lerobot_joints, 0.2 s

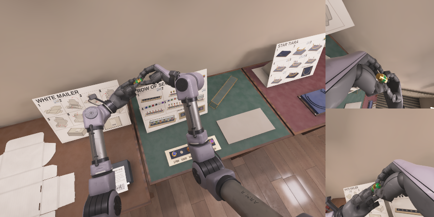R joints 31 -5 95 41 -69 35, 657 -60 380, 9 91 -42, 100 -8 3, 12, tips 15 34 124, 22 61 125, 5 59 125, -12 43 56, -28 40 51. L joints 30 -9 77 73 -58 58, 658 -33 368, 0 -92 40, -85 21 48, 28, tips 15 -25 124, 22 -68 125, 5 -68 125, -11 -40 65, -27 -37 58. Torso joints 581. Base. Head -17 60. Camera 223 -20 877, 47 -15 -87, -30 -96 0
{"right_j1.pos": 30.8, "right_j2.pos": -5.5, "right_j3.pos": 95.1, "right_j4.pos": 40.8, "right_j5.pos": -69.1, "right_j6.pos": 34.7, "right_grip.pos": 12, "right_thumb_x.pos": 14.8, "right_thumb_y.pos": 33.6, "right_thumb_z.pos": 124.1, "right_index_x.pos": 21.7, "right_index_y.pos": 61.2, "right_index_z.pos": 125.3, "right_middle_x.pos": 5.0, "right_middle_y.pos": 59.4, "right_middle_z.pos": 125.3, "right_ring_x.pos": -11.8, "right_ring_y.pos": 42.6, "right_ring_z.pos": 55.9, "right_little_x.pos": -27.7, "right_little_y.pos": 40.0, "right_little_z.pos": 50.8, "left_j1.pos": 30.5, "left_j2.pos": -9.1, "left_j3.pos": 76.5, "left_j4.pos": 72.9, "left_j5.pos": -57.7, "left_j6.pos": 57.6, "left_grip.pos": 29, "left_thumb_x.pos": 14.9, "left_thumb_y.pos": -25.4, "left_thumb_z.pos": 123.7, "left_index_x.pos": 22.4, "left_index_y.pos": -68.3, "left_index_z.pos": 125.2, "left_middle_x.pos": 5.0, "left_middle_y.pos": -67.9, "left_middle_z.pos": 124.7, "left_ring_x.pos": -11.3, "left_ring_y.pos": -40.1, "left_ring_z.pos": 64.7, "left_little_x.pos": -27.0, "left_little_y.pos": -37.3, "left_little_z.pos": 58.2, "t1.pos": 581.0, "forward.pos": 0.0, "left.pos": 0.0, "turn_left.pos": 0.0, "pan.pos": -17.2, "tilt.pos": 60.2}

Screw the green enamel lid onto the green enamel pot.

{"right_j1.pos": 30.6, "right_j2.pos": 0.7, "right_j3.pos": 89.3, "right_j4.pos": 65.5, "right_j5.pos": -60.2, "right_j6.pos": 4.8, "right_grip.pos": 0, "right_thumb_x.pos": 16.3, "right_thumb_y.pos": 46.3, "right_thumb_z.pos": 120.1, "right_index_x.pos": 21.7, "right_index_y.pos": 54.2, "right_index_z.pos": 123.2, "right_middle_x.pos": 5.0, "right_middle_y.pos": 53.2, "right_middle_z.pos": 122.7, "right_ring_x.pos": -11.6, "right_ring_y.pos": 42.7, "right_ring_z.pos": 56.4, "right_little_x.pos": -27.5, "right_little_y.pos": 40.2, "right_little_z.pos": 51.5, "left_j1.pos": 34.7, "left_j2.pos": -8.3, "left_j3.pos": 74.4, "left_j4.pos": 67.7, "left_j5.pos": -68.4, "left_j6.pos": 75.9, "left_grip.pos": 29, "left_thumb_x.pos": 14.9, "left_thumb_y.pos": -25.4, "left_thumb_z.pos": 124.7, "left_index_x.pos": 22.1, "left_index_y.pos": -69.0, "left_index_z.pos": 125.2, "left_middle_x.pos": 5.0, "left_middle_y.pos": -68.6, "left_middle_z.pos": 125.7, "left_ring_x.pos": -11.6, "left_ring_y.pos": -40.3, "left_ring_z.pos": 65.2, "left_little_x.pos": -27.1, "left_little_y.pos": -37.4, "left_little_z.pos": 59.4, "t1.pos": 581.1, "forward.pos": 0.0, "left.pos": -0.1, "turn_left.pos": 0.0, "pan.pos": -17.2, "tilt.pos": 60.2}
